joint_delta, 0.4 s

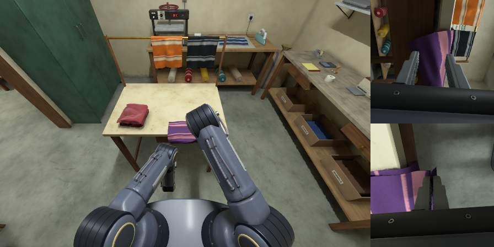R joints -32 79 -44 78 41 33 -105, 575 -101 805, 14 0 -99, -99 0 -14, 3. L joints -12 118 -20 77 21 -109 -88, 523 100 743, 98 -1 17, -17 0 98, 40. Torso joints 590. Base. Head 0 50. Camera 51 0 1599, 64 0 -77, 0 -100 0

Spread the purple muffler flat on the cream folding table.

R497498497502502503499503 L499495501508499498500500 T498 B500500500 E500500
